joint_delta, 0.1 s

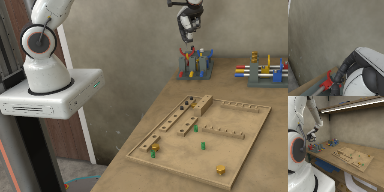R joints -39 38 82 23 71 -122, 459 499 136, 0 -1 -100, -49 87 -1, 0, tips 24 52 154, 26 78 156, 9 64 89, -14 61 80, -32 60 72. Torso joints 546. Base. Camera 798 -847 541, -36 83 -42, 93 34 -13

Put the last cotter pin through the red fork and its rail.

R484536473511499475500t501507497i501494497m500500500r500500500l501500500 B500500500
